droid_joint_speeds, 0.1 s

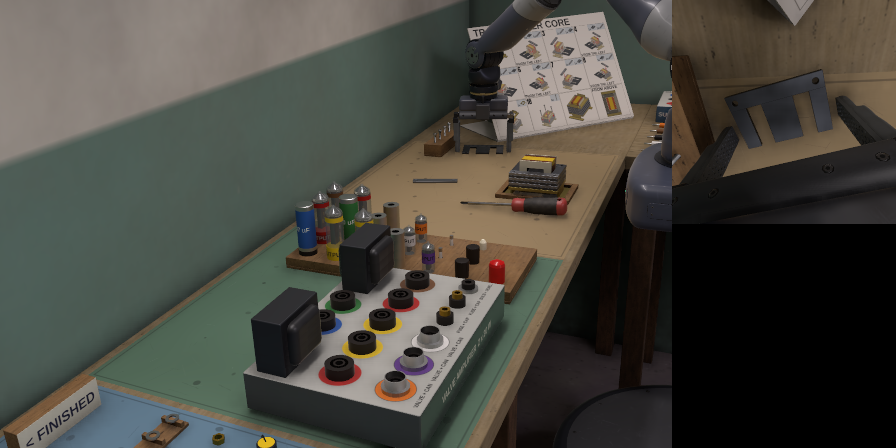R joints 29 63 65 0 52 46, 548 -271 812, 1 0 -100, -97 -25 0, 110. Torso joints 516. Base. Camera 28 1426 1329, 45 -81 -37, -89 -46 -7

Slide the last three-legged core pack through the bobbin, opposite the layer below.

[-0.01, 0.00, 0.00, -0.01, 0.02, 0.06, 0.00, -0.001, 0.000, 0.000, 0.00]
